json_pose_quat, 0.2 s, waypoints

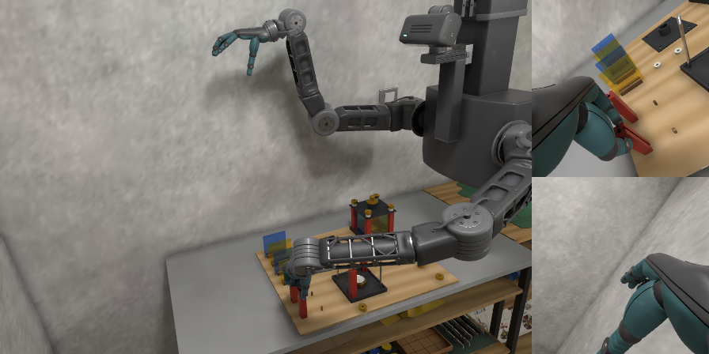R 666 -286 709, 59 -6 -80, 80 -7 59, 96, tips 15 -12 123, 21 106 124, 4 106 125, -13 107 122. L 642 78 100, 1 0 -100, 0 100 0, 5, tips 15 -31 124, 16 -58 125, 6 -44 71, -10 -41 62. Base. Camera 936 878 830, -25 -88 -39, -94 32 -10
{"right": {"position": [0.666, -0.286, 0.709], "rotation": [0.232, 0.699, 0.643, 0.209], "gripper": 0.096, "thumb": [0.015, -0.012, 0.123], "index": [0.021, 0.106, 0.124], "middle": [0.004, 0.106, 0.125], "ring": [-0.013, 0.107, 0.122]}, "left": {"position": [0.642, 0.078, 0.100], "rotation": [0.003, -0.002, 1.000, 0.000], "gripper": 0.005, "thumb": [0.015, -0.031, 0.124], "index": [0.016, -0.058, 0.125], "middle": [0.006, -0.044, 0.071], "ring": [-0.010, -0.041, 0.062]}, "base": [0.000, 0.000, 0.000]}

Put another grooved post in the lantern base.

{"left": {"position": [0.642, 0.078, 0.101], "gripper": 0.000, "thumb": [0.017, -0.049, 0.118], "index": [0.019, -0.041, 0.119], "middle": [0.006, -0.044, 0.068], "ring": [-0.010, -0.041, 0.059]}}
